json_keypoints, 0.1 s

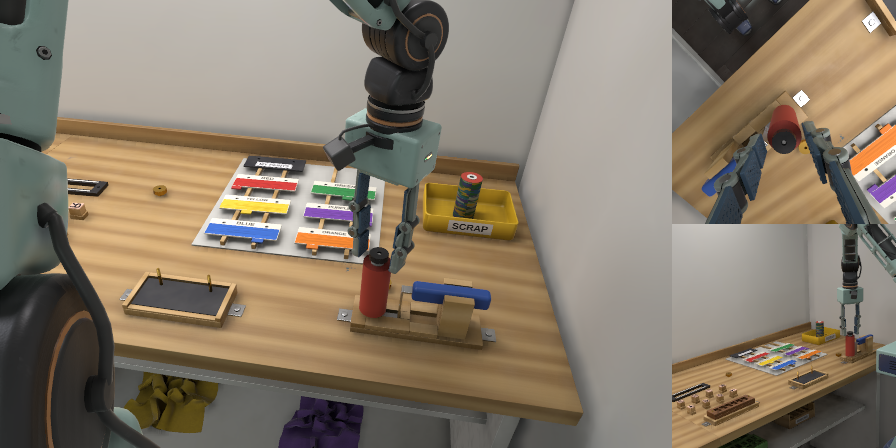R 452 -168 139, 0 0 -100, 45 90 0, 45. Base. Camera -67 -170 541, 81 10 -58, 15 -99 4
{"arm": {"points": [452.2, -168.0, 258.9, 437.7, -197.1, 138.9, 466.9, -138.5, 139.0]}, "base": [0.0, 0.0, 0.000]}

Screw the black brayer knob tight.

{"arm": {"points": [452.7, -168.0, 264.4, 434.7, -203.3, 144.3, 470.9, -132.3, 144.5]}, "base": [0.0, 0.1, 0.000]}
